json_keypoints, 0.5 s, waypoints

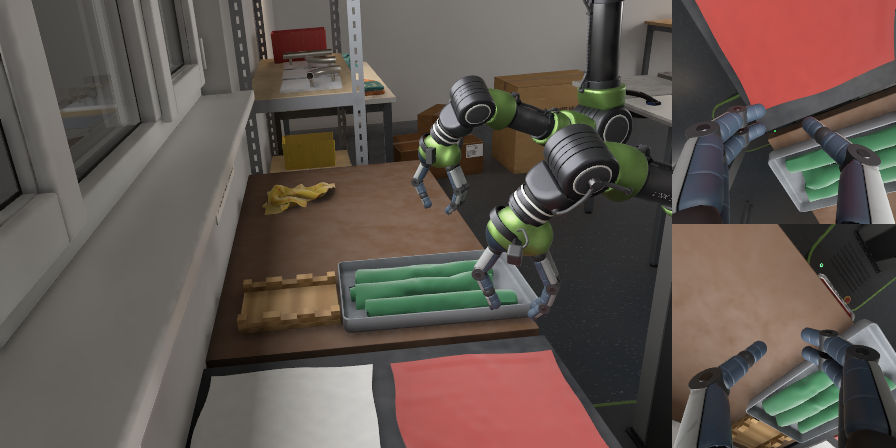R 412 -172 902, 0 0 -100, -77 64 0, 38, tips 0 -28 145, 12 27 147, -12 27 147. L 395 248 901, 1 1 -100, 87 -49 0, 40, tips 0 29 145, 12 -28 146, -12 -28 147. Base. Camera 679 990 1370, -3 -92 -39, -100 7 -7
{"right": {"points": [411.7, -171.9, 1022.3, 433.8, -190.9, 902.4, 389.6, -153.8, 902.2], "thumb": [0.0, -27.9, 145.3], "index": [11.5, 26.8, 146.5], "middle": [-11.5, 27.0, 146.5]}, "left": {"points": [394.5, 246.7, 1021.4, 421.7, 233.0, 901.5, 369.2, 262.4, 901.3], "thumb": [0.0, 29.3, 145.4], "index": [11.5, -28.4, 146.2], "middle": [-11.5, -27.8, 146.7]}, "base": [0.0, 0.0, 0.000]}

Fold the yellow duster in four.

{"right": {"points": [411.7, -172.4, 1022.2, 433.7, -191.2, 902.3, 389.7, -154.4, 902.1], "thumb": [0.0, -28.4, 145.1], "index": [11.5, 26.4, 146.5], "middle": [-11.5, 26.6, 146.6]}, "left": {"points": [394.5, 246.2, 1021.5, 421.8, 232.5, 901.6, 369.1, 262.0, 901.5], "thumb": [0.0, 28.9, 144.8], "index": [11.5, -28.5, 146.2], "middle": [-11.5, -28.2, 146.7]}, "base": [-0.1, -155.2, 0.000]}
